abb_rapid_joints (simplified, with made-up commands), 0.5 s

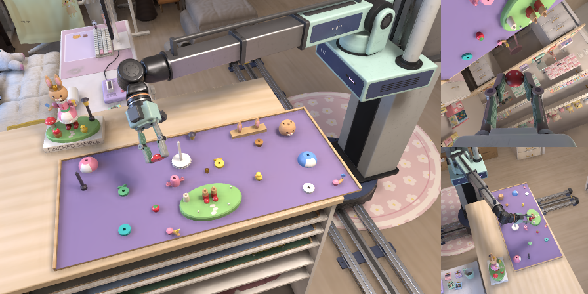R joints -13 93 205 205 58 -85 129, 880 381 1006, -7 85 -53, -87 21 46, 34. Torso joints 591. Base. Camera 879 1042 1669, -17 -68 -71, -96 29 -4
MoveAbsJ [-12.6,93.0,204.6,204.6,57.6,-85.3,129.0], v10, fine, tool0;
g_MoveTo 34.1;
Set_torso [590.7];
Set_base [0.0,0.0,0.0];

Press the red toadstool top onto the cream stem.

MoveAbsJ [-25.8,96.4,213.2,213.2,10.8,-92.4,144.0], v150, fine, tool0;
g_MoveTo 0.2;
